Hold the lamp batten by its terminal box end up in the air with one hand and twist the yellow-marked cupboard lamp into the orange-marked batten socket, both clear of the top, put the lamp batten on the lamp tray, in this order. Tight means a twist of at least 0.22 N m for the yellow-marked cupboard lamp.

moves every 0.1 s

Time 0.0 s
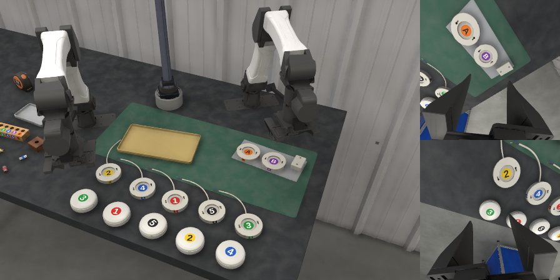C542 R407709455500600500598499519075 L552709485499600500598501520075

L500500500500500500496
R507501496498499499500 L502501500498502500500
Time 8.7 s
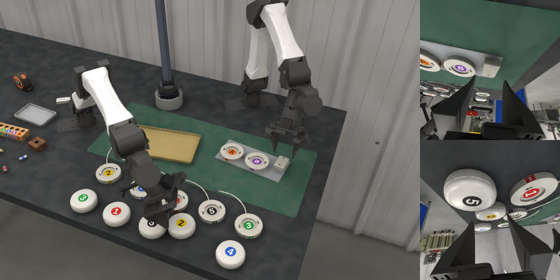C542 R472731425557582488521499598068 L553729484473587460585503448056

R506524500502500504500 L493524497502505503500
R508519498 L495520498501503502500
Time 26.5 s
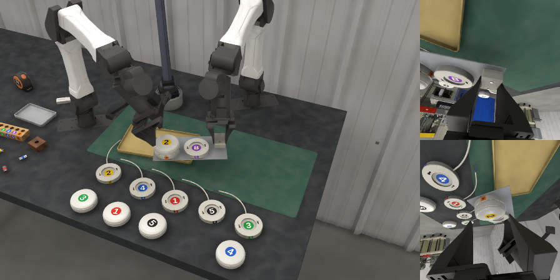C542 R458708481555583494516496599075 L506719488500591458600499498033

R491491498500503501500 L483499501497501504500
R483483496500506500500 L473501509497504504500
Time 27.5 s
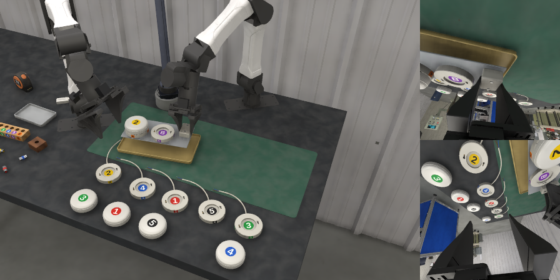C542 R427695474549583472552499585075 L480727508488590459596500473033

R483497498500505500500 L485504503
hold
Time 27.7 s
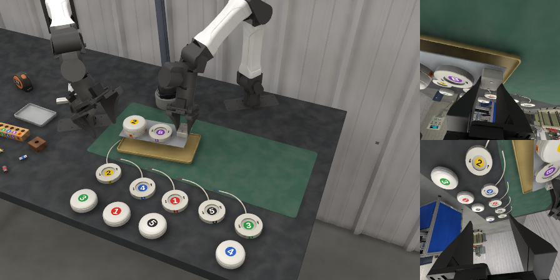C542 R424695473547583471554499584075 L479728509487590459596500472033

hold
hold
L499502490
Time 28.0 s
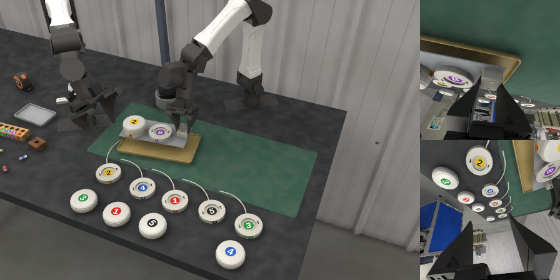C542 R424695473547583470555499584075 L479728509487590459596500471033

L504505485
L506508483
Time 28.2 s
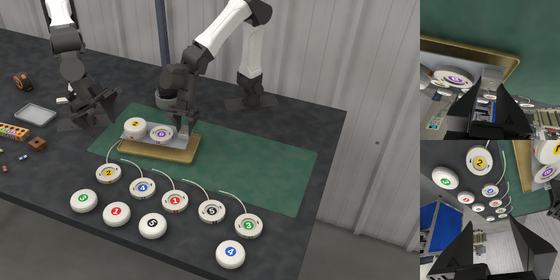C542 R424695473547583470555499584075 L480729507488590458596500472033

L503509486498499502500
L499511491
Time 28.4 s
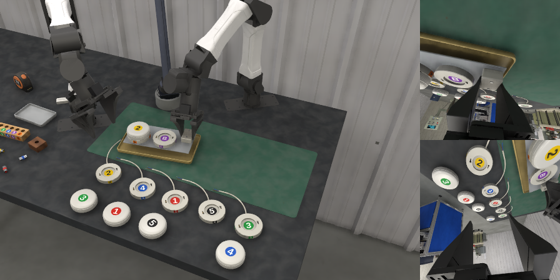C542 R424695473547583470555499584075 L482732505488590458596500473033

L495512495
L493511496
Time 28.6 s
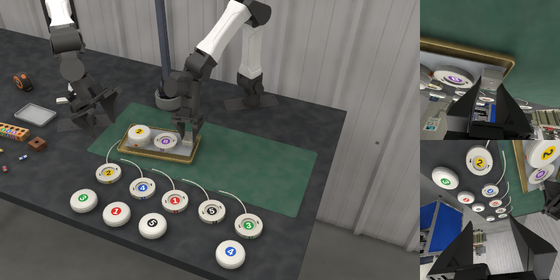C542 R424695473547583470555499584075 L483734505489590458596499473033

L493509496498499503500
L494505495
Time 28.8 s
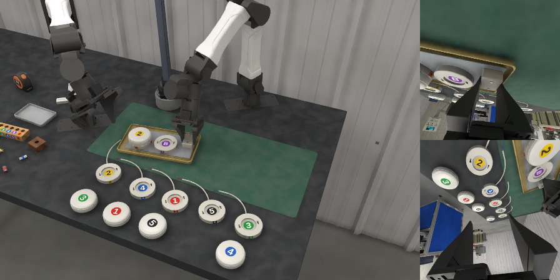C542 R424695473547583470555499584075 L482736505489590458596499473033

hold
L495501497
hold
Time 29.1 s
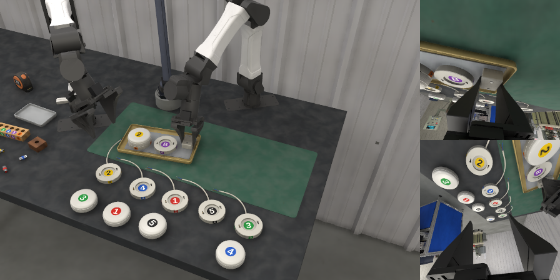C542 R424695473547583470555499584075 L482737505489590457596499473033

L495500497499499503519
hold
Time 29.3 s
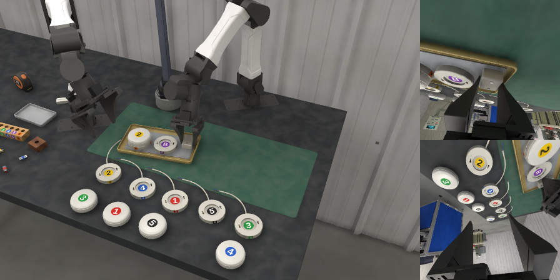C542 R424695473547583470555499584075 L482737504488590457596500473049

hold
hold
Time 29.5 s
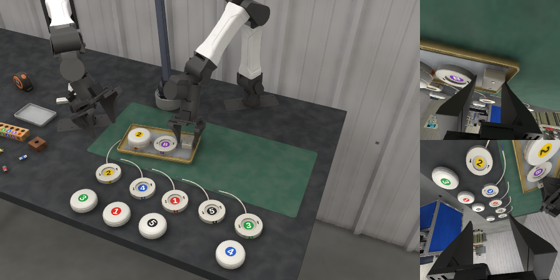C542 R424695473547583470555499584075 L482736504487589457596501473052

L497500499
L498493499
L498485499500500501504
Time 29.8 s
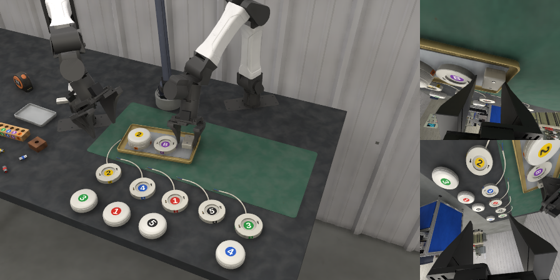C542 R424695473547583470555499584075 L481736504487589457596501474052

L500474502
L504467505500500501513
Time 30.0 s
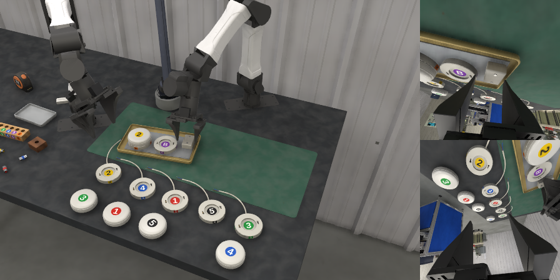C542 R424695473547583470555499584075 L481732504487589457596501473056

L509462510
L511460513500500500505
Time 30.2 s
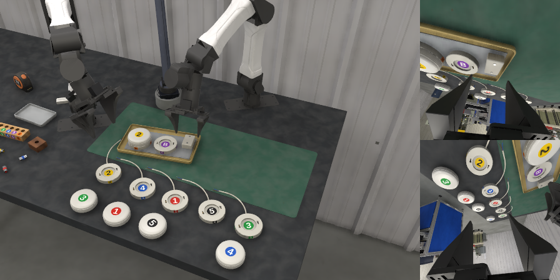C542 R424695473547583470555499584075 L483725505486589456596502473069

L511465513
L509474511
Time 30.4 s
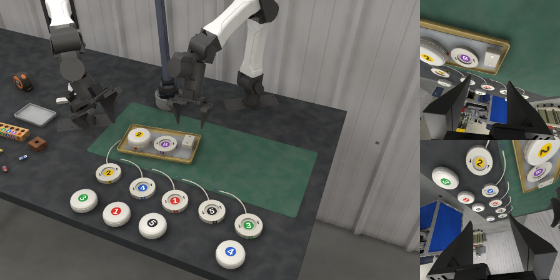C542 R424695473547583470555499584075 L485718508486589456596502473074

L506485507
L503493503
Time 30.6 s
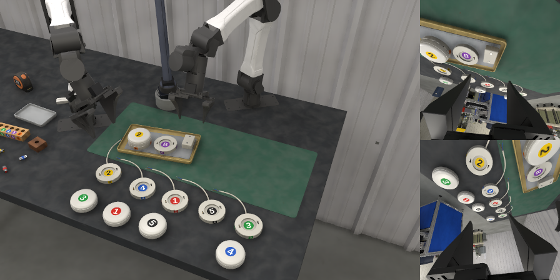C542 R424695473547583470555499584075 L486715509486589457596502473074

hold
hold
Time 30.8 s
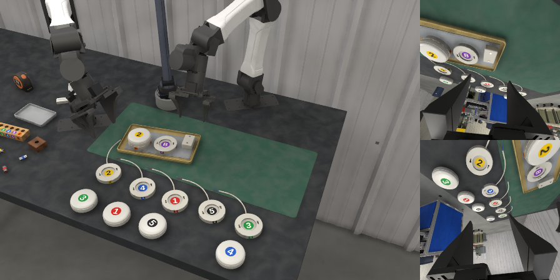C542 R424695473547583470555499584075 L486714509486589457596502473074

hold
hold
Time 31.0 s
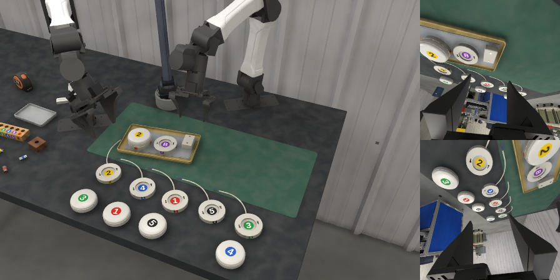C542 R424695473547583470555499584075 L486714509486589457596502473074

hold
hold
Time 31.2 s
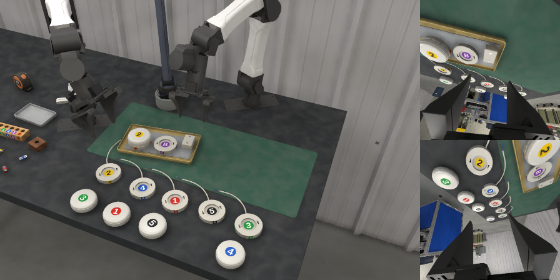C542 R424695473547583470555499584075 L486714509486589457596502473074

hold
hold
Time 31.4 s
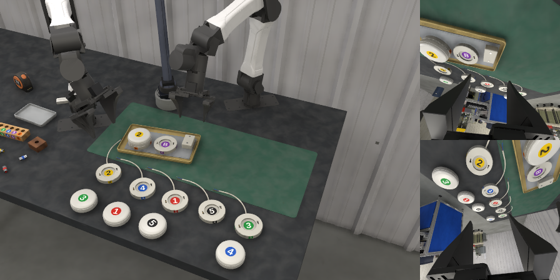C542 R424695473547583470555499584075 L486714509486589457596502473074

done
